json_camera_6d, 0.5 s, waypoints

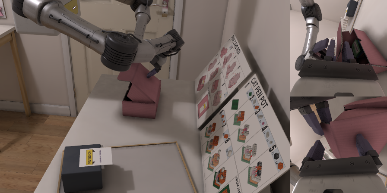R -14 -130 1231, -72 53 44, 67 69 28, 91. L -69 -150 1271, -12 50 -86, -10 85 51, 23. Base. Camera 1473, 3 -86 -51
{"right": {"position": [-0.014, -0.130, 1.231], "rotation": [0.150, -0.495, 0.856, 0.672, 0.686, 0.279], "gripper": 0.091}, "left": {"position": [-0.069, -0.150, 1.271], "rotation": [-0.988, -0.145, 0.052, -0.099, 0.855, 0.509], "gripper": 0.023}, "base": [0.000, 0.000, 0.000]}

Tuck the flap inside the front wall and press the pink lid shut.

{"right": {"position": [-0.015, -0.130, 1.232], "rotation": [0.151, -0.495, 0.856, 0.668, 0.689, 0.281], "gripper": 0.091}, "left": {"position": [-0.069, -0.151, 1.271], "rotation": [-0.986, -0.163, 0.042, -0.119, 0.852, 0.510], "gripper": 0.047}, "base": [-0.001, 0.000, 0.000]}
